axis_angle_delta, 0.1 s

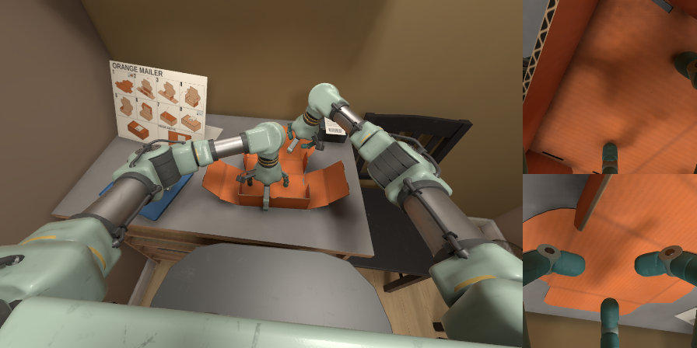R 673 -70 64, 16 23 -96, -4 97 23, 48, tips 0 -32 132, 27 16 133, -28 16 132. L 482 22 18, -7 0 -100, 47 88 -3, 124, tips 0 70 146, 55 -31 147, -66 -38 146. Base. Head 5 52. Camera 97 7 614, 61 5 -79, 9 -100 0

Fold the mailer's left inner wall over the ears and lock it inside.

right position: -0.5 0.0 -3.0; rotation: -0.19 -0.77 -0.61 0.2; gripper: 4.8; thumb: 0.0 -0.1 0.1; index: 0.0 0.0 0.0; middle: 0.0 0.0 0.0
left position: -0.2 0.1 -1.3; rotation: -0.21 0.91 -0.35 2.2; gripper: 10.9; thumb: 0.0 -0.8 0.2; index: -0.3 0.1 0.1; middle: 1.1 0.6 0.3
base: 0.0 0.0 0.0
head: 0.1 0.0
